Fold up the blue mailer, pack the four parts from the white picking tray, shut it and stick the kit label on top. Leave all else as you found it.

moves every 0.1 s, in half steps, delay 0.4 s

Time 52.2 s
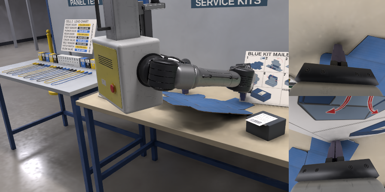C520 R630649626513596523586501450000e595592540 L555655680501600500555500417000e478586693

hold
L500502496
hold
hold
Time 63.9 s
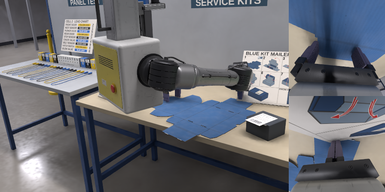C520 R627648629512597521586500450000e595592543 L532653656498600498429497430094e465585695

L500500500
L499500502500502500500
L498496510497506501500
L500494515497510503500
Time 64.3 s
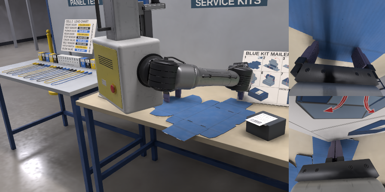C520 R627648628512597521586500449000e595592542 L533653655498600498429497430094e465585695

L506498520498510504500
L511504518498506504500
L508510510
L502512501
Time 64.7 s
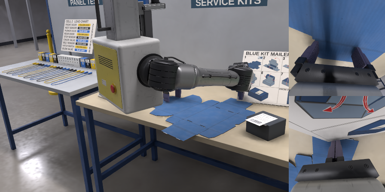C520 R627648628513597521586500449000e595592542 L533653655497600497428496431094e465585695

L495508496
L493502492
L490502489500498500500
L491502485500496500500
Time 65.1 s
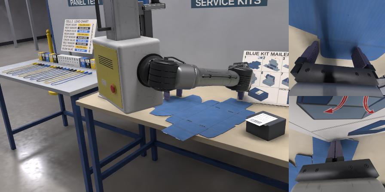C520 R627648628513597521586500449000e595592542 L534654659495600496424493435094e466585695

L491502485500496500500
L491502485499496502500
L491502485499496502500
L491502485499496502500
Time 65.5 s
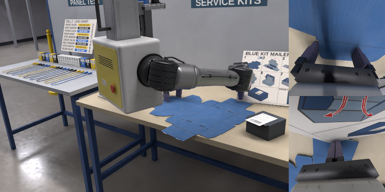C520 R627648628513597521586500449000e595592542 L533655658495600496425494434094e465585695

L490504484497496501500
L490504482497496501500
L489504482498496504500
L489504480497496503500
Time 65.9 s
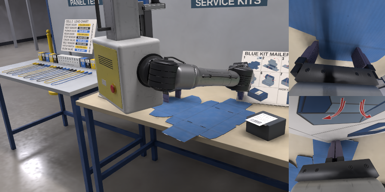C520 R627648627512597521586500450000e595592541 L532655655496600497427495432094e465586695

L488504477497496503500
L488502477497496503500
L489502475
L490502478496498505500
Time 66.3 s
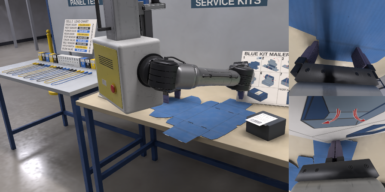C520 R627647627512597521586500449000e595592541 L531655653497600497429496430094e465586695

hold
hold
hold
hold
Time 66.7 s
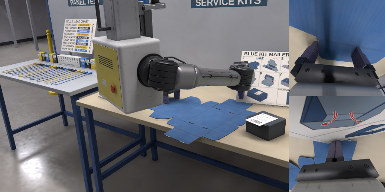C520 R627647626512597520586500449000e595591541 L531655650497600497431496428094e466587694

hold
hold
hold
hold
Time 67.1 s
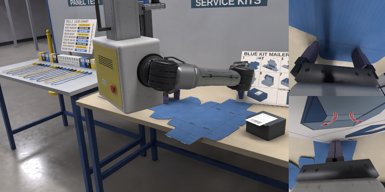C520 R627647626512597520586500449000e595591541 L530655649497600497432496427094e466587694

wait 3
R501512513 L494504495497500503500
R500512515
L492504494497500503500
R499510517
R499510517 L490504493497500503500
R498512519
